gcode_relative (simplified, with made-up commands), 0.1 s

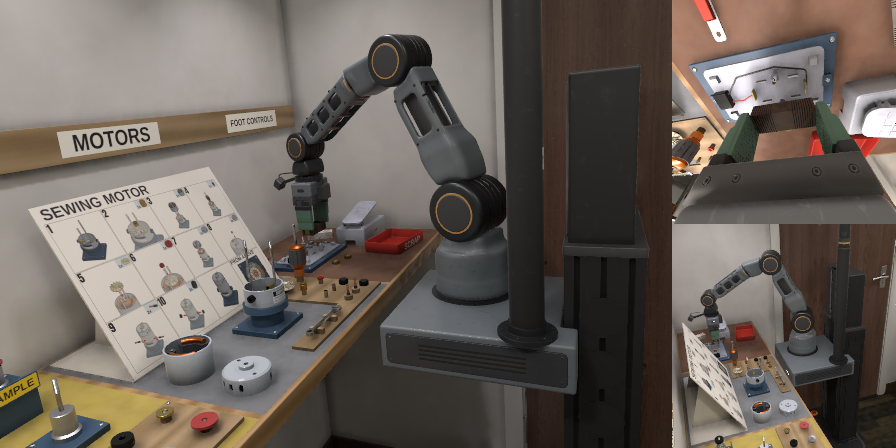R 479 -131 952, 1 -1 -100, 2 -100 1, 71. Base. Camera -158 949 1230, 46 -86 -23, -89 -45 -10

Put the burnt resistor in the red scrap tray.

G91 G1 X-17.0 Y-11.3 Z-0.5 A0.0 B-0.1 C-1.0 S68.0
